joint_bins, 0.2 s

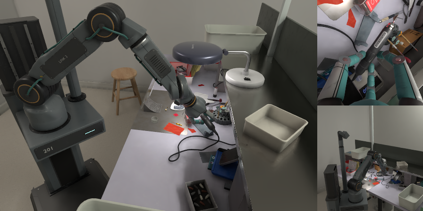R joints -46 46 94 70 24 -102, 464 540 105, 12 61 -78, 26 74 62, 32, tips 0 -20 150, 20 15 148, -21 15 149. Torso joints 493. Camera 903 -74 664, -65 52 -56, 62 78 0

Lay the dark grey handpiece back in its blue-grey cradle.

115 136 112 52 127 202 31 128 128 128 128 128 128 128 128 128 128
